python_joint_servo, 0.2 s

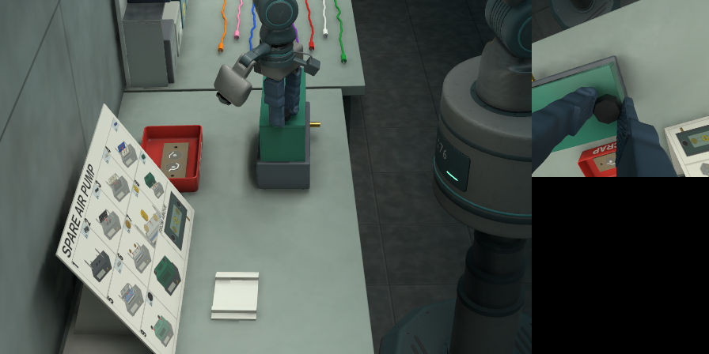R joints 7 27 112 0 41 46, 524 -58 178, -1 1 -100, 80 59 0, 29. Torso joints 264. Camera 965 1348 1146, -22 -77 -60, -95 30 -2
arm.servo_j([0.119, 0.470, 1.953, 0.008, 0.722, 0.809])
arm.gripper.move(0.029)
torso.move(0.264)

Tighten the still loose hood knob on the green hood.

arm.servo_j([0.129, 0.475, 1.945, -0.006, 0.722, 1.347])
arm.gripper.move(0.001)
